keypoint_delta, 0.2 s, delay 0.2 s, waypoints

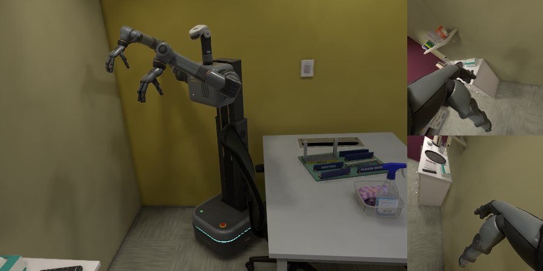R -549 326 1935, 0 100 0, -76 0 -65, 96, tips 17 -13 122, 29 106 123, 6 107 125, -18 107 121. L -294 396 1485, 0 100 0, 76 0 65, 96, tips 17 13 122, 29 -106 123, 6 -107 125, -18 -107 121. Base. Camera 1722, -4 39 92, 100 9 0

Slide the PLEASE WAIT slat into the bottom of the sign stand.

R501500501499499500499499500 L500499501 B500500505
